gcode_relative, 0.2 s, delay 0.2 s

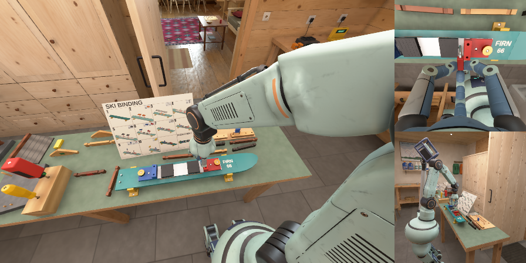R 303 143 169, 0 0 -100, -49 -87 0, 10, tips 0 -12 146, 12 7 146, -11 7 146. Base. Head -9 52. Camera 47 199 678, 61 -9 -78, -15 -99 0

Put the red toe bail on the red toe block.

G91 G1 X-1.6 Y-10.2 Z-11.5 A-0.3 B0.1 C-1.0 S0.0
